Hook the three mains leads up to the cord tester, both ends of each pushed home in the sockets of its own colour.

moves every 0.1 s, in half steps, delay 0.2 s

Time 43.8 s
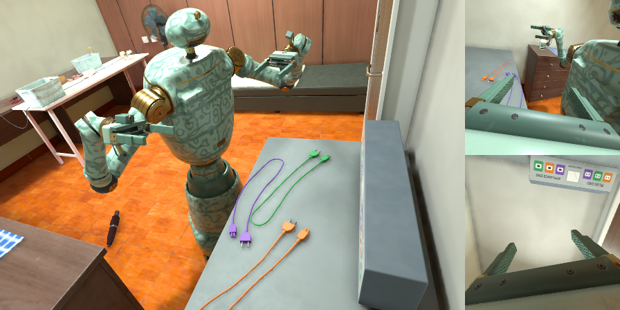C535 R443578390593507465531535588110e360636431 L520589497428519433432501574110e549633580

hold
B501501504
B504502516
B507504531
B510507545
R502498502 L502500502 B513509557
B515510565
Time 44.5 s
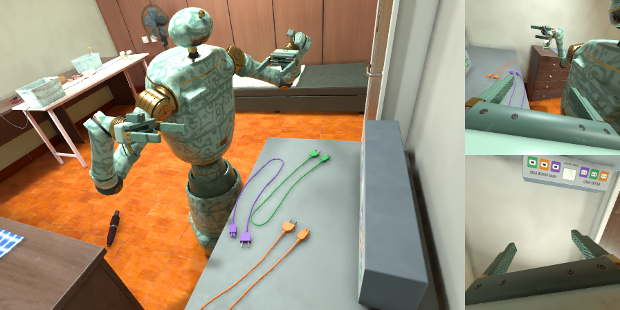C535 R458579391596507473523535591110e372636425 L526589504434519427426501567110e548633590

B515511569
B515511569
B515511565
B514509558
B511507548
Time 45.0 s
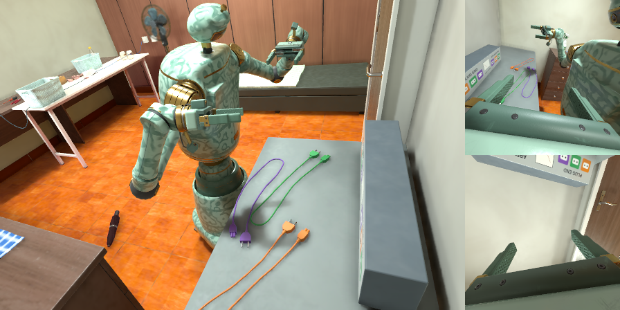C535 R503578403600507498499535594110e411636414 L540589530454519413411501546110e539633618

B507505535
B504503519
hold
hold
hold
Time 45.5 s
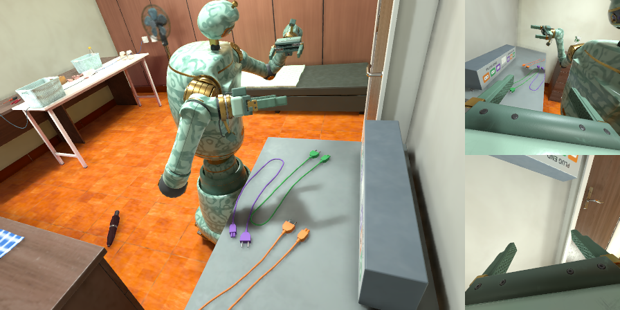C535 R521578412599507510488535593110e428636412 L543589542465519408407501536110e533633630

hold
hold
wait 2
R498498502
R500496506504498498500
R500494510508494498500e498500500
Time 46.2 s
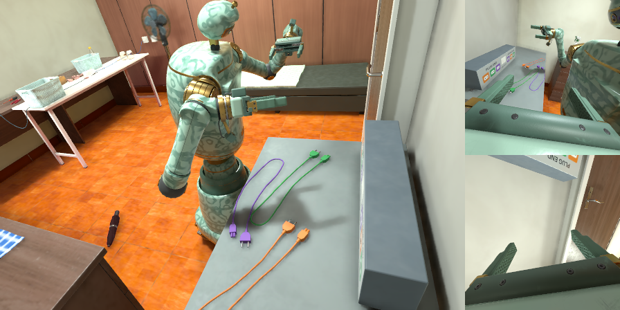C535 R520578412599507509489535593110e428636412 L543589542464519408407501536110e533633629

R499492516512492496500e496498502
R499488522516488495500e496500500
R499484526522486493500e498498500
R497480528528484493500e496500502
R495476532532480493500e496500502
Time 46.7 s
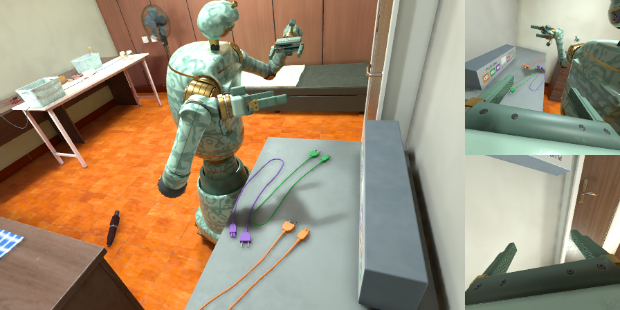C535 R521576416598502517483525595110e427636412 L543589542464519408407501536110e533633629

R491470534538478491500e494500502
R489466534544476491500e494502504
R487460530548474490500e494500502
R483456525554472492500e494498502
R479452519560468494500e494500504
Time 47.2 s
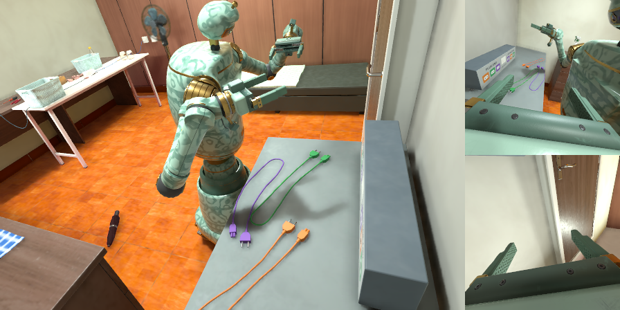C535 R519568425593485534464493593110e426636413 L543589542464519408407501536110e533633629

R478448511566468494500e492500504
R478448499572468496500e492500504
R479448485578464497500e492500504
R481450471582464499500e492498504
R483456457586464503500e492500504
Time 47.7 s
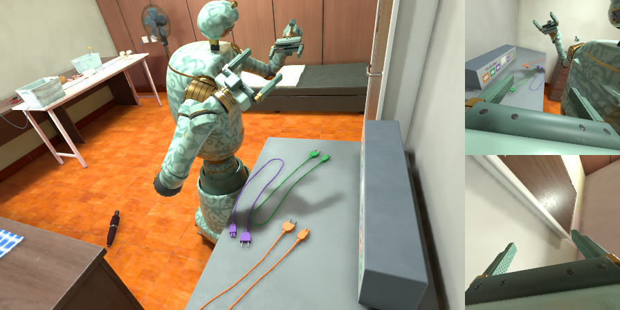C535 R514555427579455541439446558110e423635414 L543589542464519408407501536110e533633629

R490466442592462505500e492500504
R500478430596462507500e490498506
R507494420598462511500
R513512416600462513500
R523532413603464515500
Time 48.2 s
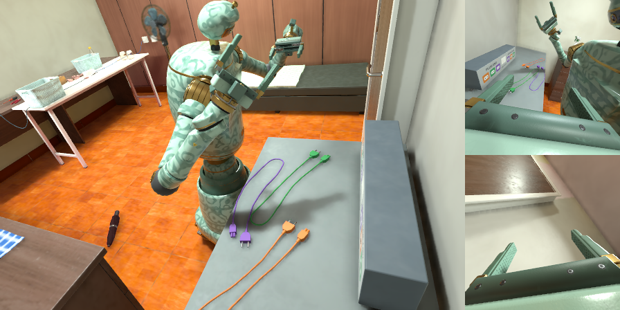C535 R512546412571431516436428474110e421634415 L543589542464519408407501536110e533633630

R533554417605464519500
R538572427607466521500e490496502
R540592439607468523500
R545610455605468525500
R541620475605470527500e490496504
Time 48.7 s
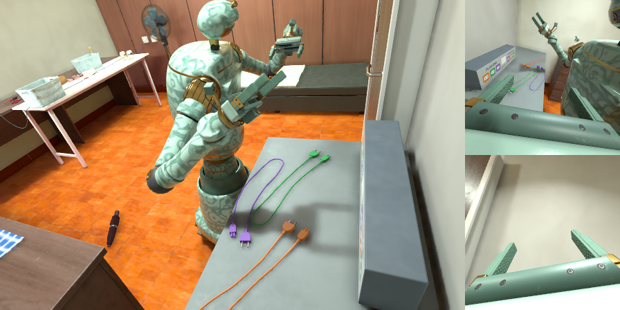C535 R519560390582448476465486407110e418633416 L543589542464519408407501536110e533633629

R534630493605474531500e492498504
R524652505603482541500e488494504
R504664508590494551500e484490505
R480654499566506558500e484488503
R460640491546514561500e488488500
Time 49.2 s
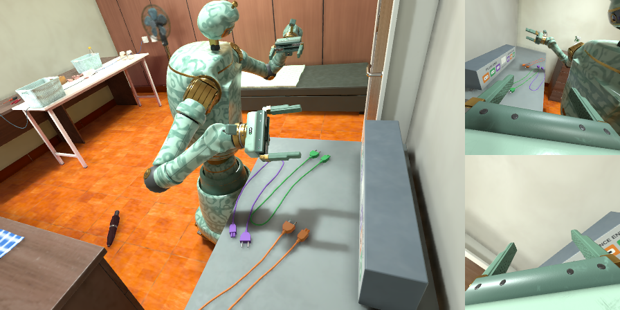C535 R528598385595505470474567430110e415632418 L543589542464519408407501536110e533633629

R446624492536518559500e486490500
R434612494530520555500e488488500
R426600496526520553500e488486500
R422586497522520551500e490486498
R420572497518518547500e492486498
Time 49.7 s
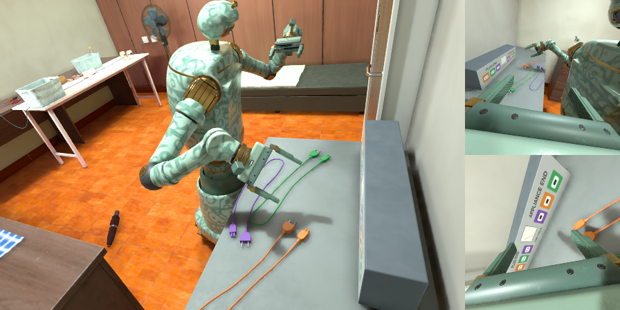C535 R514634384572563470430564467110e411630419 L543590542464519408407501536110e533633629

R422560499513518544500e492488498
R424548498509516542500e494490498
R428538496507514538500e496490498
R434528496505514534500e494490498
R438522496501512532500e496488496
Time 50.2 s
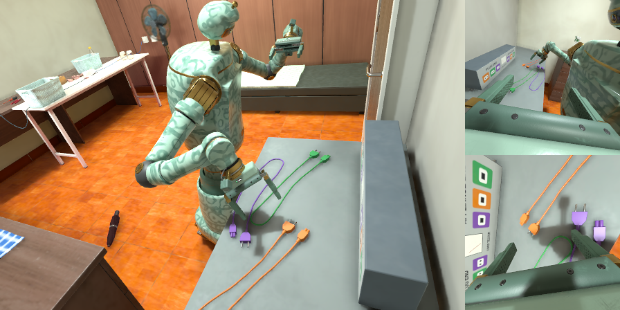C535 R493651384535589472406533489110e409628420 L543589542464519408407501536110e533633629

R446516496501510528500e496490496
R454510495501508522500e496496500
R460506493499506520500e496494498
R468504495499504516500e498494498
R478502497498504512500e498496498
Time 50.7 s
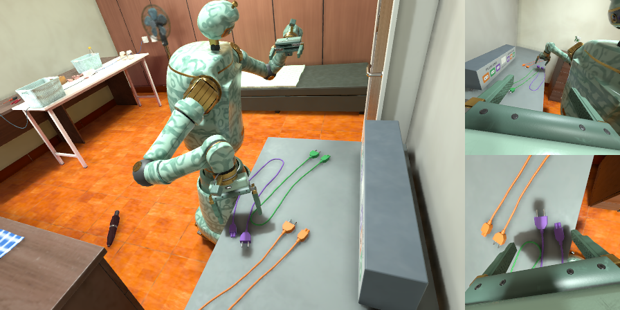C535 R478656383508595471400508499110e407626420 L543589542464519408407501536110e533633629

R484502499498504508500e498498500
R490500498
R496500500500500502500
hold
hold
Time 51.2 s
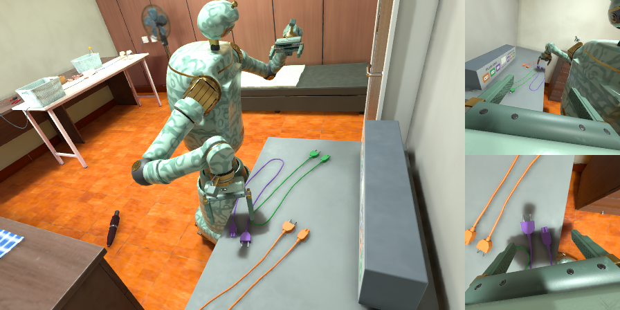C535 R473656383500595470400500502110e407625420 L543589542464519408407501536110e533633629

hold
R494514500500500500460
R492528500500500500460
R494534500500498500460
R496534500500498502468
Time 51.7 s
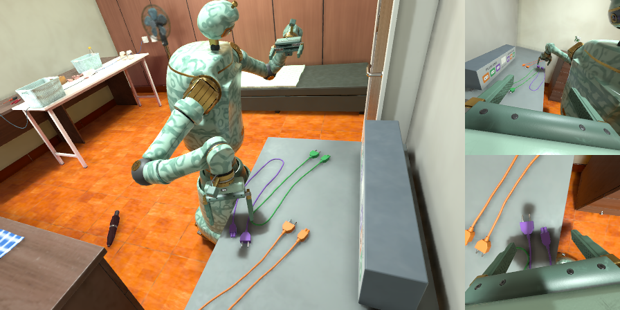C535 R472659383499596470400499501082e407628422 L543589542464519408407501536110e533633629

R498522500
R498512500
R498516500e504520514
R500522500
R500518502
